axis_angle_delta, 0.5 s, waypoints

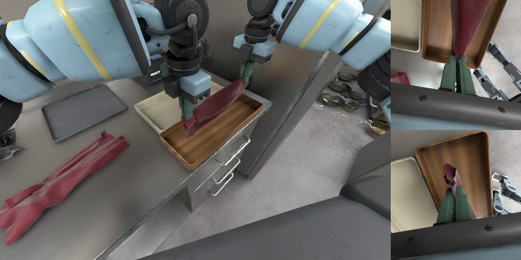R 608 -298 146, 1 1 -100, -88 -48 -1, 3. L 479 -67 145, 0 -1 -100, -88 -48 0, 4. Base. Head -14 49. Camera 199 -19 401, 64 -16 -75, -24 -97 0

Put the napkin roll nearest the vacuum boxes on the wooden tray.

right position: -0.1 -0.2 -2.6; rotation: -0.08 0.15 -0.99 0.2; gripper: 0.0
left position: -0.1 -0.2 -2.7; rotation: 0.02 0.02 -1.00 0.6; gripper: 0.0
base: 0.0 0.0 0.0
